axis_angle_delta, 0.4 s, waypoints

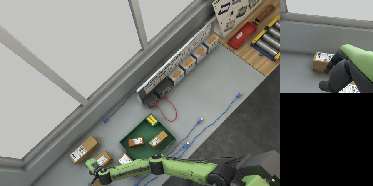R 575 -680 151, 46 -13 -88, -18 -98 6, 13, tips 15 27 125, 15 66 126, 6 43 74, -10 40 66. Base. Camera 213 -286 1621, -11 -34 -93, -74 65 -15

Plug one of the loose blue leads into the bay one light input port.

position: 0.0 -0.1 0.0; rotation: 0.62 -0.40 0.67 0.2; gripper: 1.3; thumb: 0.0 0.0 0.0; index: -0.1 0.1 0.0; middle: 0.0 0.0 0.0; ring: 0.0 0.0 0.0
base: 3.0 -0.3 -12.9
